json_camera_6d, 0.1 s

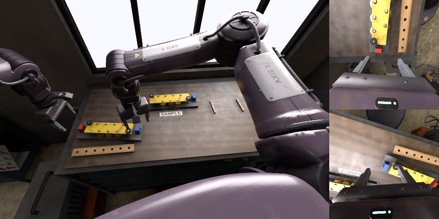R -118 56 575, -1 61 79, -90 34 -27, 80. L -428 48 581, 0 61 79, -3 79 -61, 80. Base. Camera 653, 0 -62 -79
{"right": {"position": [-0.118, 0.056, 0.575], "rotation": [0.428, 0.715, -0.552, -0.904, 0.335, -0.266], "gripper": 0.080}, "left": {"position": [-0.428, 0.048, 0.581], "rotation": [1.000, 0.021, -0.019, -0.028, 0.788, -0.615], "gripper": 0.080}, "base": [0.000, 0.000, 0.000]}

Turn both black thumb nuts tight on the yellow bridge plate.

{"right": {"position": [-0.112, 0.057, 0.575], "rotation": [0.428, 0.713, -0.555, -0.904, 0.337, -0.264], "gripper": 0.080}, "left": {"position": [-0.433, 0.051, 0.579], "rotation": [1.000, 0.021, -0.019, -0.028, 0.787, -0.617], "gripper": 0.080}, "base": [0.000, 0.000, 0.000]}
